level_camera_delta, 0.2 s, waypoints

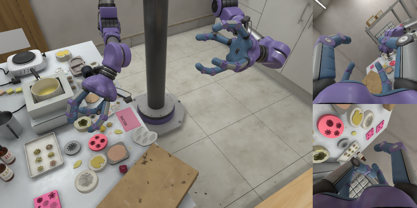R -261 605 483, -45 58 -68, -49 -80 -36, 0, tips 0 31 133, 50 0 179, 0 48 179, -50 0 179. L 164 376 594, -95 -24 -22, -22 -2 97, 113, tips 0 66 179, 67 0 179, 0 -67 179, -67 0 179. Camera 765, 0 73 69, 100 0 0

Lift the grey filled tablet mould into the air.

R543534487507507503500t500500500i499500500m500500500r501500500 L500500500t500500500i499500500m500501500r501500500
